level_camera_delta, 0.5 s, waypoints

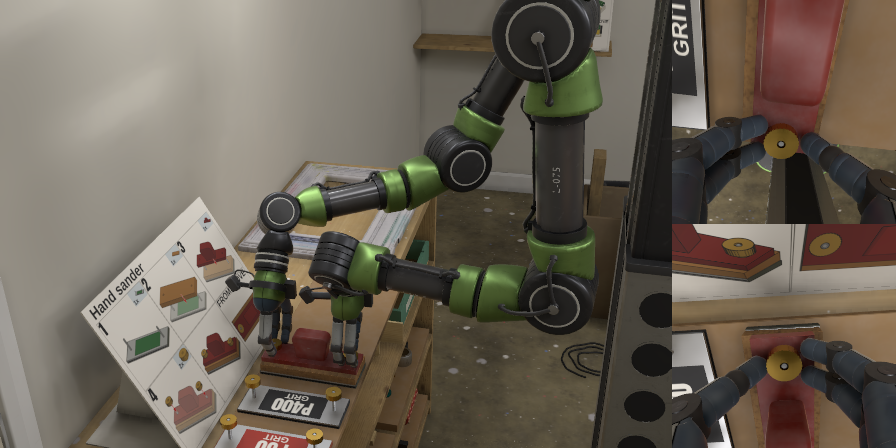R -137 859 1235, 1 100 1, 24 -1 97, 25, tips 0 -21 145, 12 21 147, -12 20 146. L -1 858 1198, 0 100 0, 25 0 97, 26, tips 0 22 145, 12 -21 146, -12 -21 146. Base. Camera 1781, -1 45 89, 100 3 0

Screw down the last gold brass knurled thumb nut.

R501498498498419500492t500506499i500494499m500495500 L498499500501419501491t500495501i500504500m500504501 B500500500
